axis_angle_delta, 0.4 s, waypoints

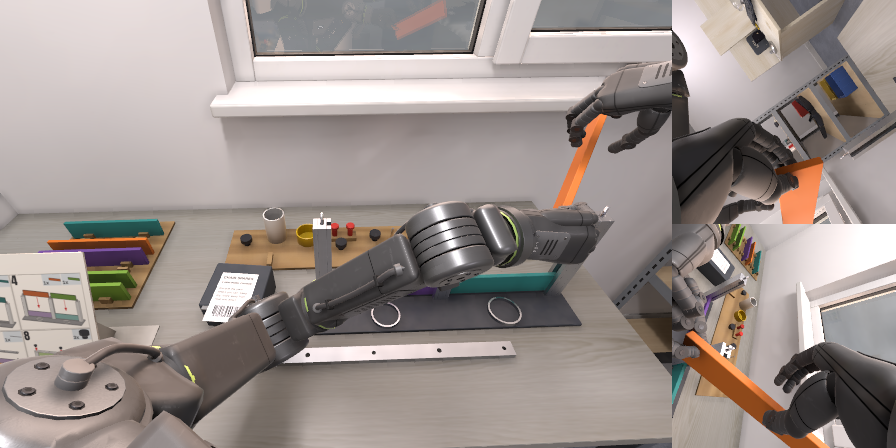R 628 -36 406, 45 5 -89, 1 100 6, 28, tips 13 19 105, 20 59 105, 5 60 105, -8 34 56, -18 33 50. L 545 -29 329, 98 -3 -17, 3 100 0, 2, tips 12 -32 104, 20 -47 105, 6 -47 105, -9 -36 47, -18 -35 43. Base. Head 32 41. Camera 126 44 604, 63 40 -66, 53 -85 0

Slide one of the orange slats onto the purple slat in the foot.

right position: 1.0 0.1 -2.2; rotation: 0.96 0.22 0.16 0.3; thumb: 0.0 0.0 0.0; index: 0.0 0.0 0.0; middle: 0.1 0.1 0.0; ring: 0.0 0.0 0.0; little: 0.0 0.0 0.0
left position: 0.1 0.0 -0.1; rotation: -0.05 -1.00 0.05 0.1; gripper: 0.0; thumb: 0.7 -3.6 -2.3; index: -0.4 2.0 -1.0; middle: -0.2 2.1 -1.4; ring: 0.0 0.0 0.0; little: 0.0 0.0 0.0
base: 0.0 0.0 0.0
